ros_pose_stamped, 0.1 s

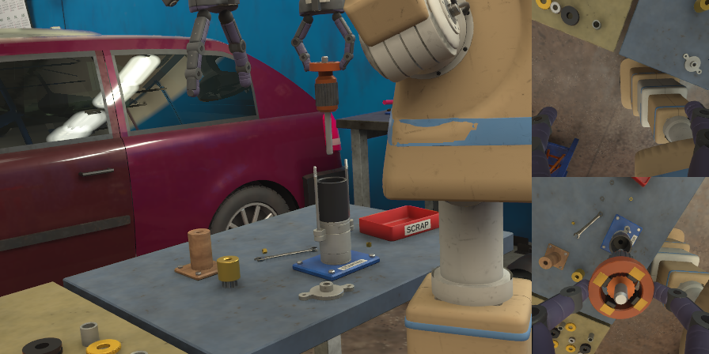R 314 -211 428, 0 0 -100, -100 -3 0, 55, tips 0 -36 146, 0 36 146. L 300 240 426, 0 0 -100, 0 -100 0, 126, tips 0 75 146, 0 -74 147. Base. Camera -158 1050 470, 43 -88 -19, -90 -43 -7
right_pose: {position: {x: 0.3136, y: -0.2110, z: 0.4278}, orientation: {x: -0.716, y: 0.698, z: -0.001, w: 0.001}}
right_gripper: {position: 0.0555}
right_thumb: {thumb_x: 0.0000, thumb_y: -0.0357, thumb_z: 0.1456}
right_index: {index_x: 0.0000, index_y: 0.0364, index_z: 0.1463}
left_pose: {position: {x: 0.3005, y: 0.2397, z: 0.4263}, orientation: {x: -1.000, y: 0.000, z: 0.000, w: 0.000}}
left_gripper: {position: 0.1261}
left_thumb: {thumb_x: 0.0000, thumb_y: 0.0746, thumb_z: 0.1460}
left_index: {index_x: 0.0000, index_y: -0.0741, index_z: 0.1465}
base: {forward: 0.0000, left: 0.0000, turn_left: 0.000}

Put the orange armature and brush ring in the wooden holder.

right_pose: {position: {x: 0.3136, y: -0.2111, z: 0.4037}, orientation: {x: -0.716, y: 0.698, z: 0.000, w: 0.001}}
right_gripper: {position: 0.0410}
right_thumb: {thumb_x: 0.0000, thumb_y: -0.0021, thumb_z: 0.1342}
right_index: {index_x: 0.0000, index_y: -0.0111, index_z: 0.1259}
left_pose: {position: {x: 0.3005, y: 0.2397, z: 0.4262}, orientation: {x: -1.000, y: 0.000, z: 0.001, w: 0.000}}
base: {forward: 0.0000, left: 0.0001, turn_left: 0.000}
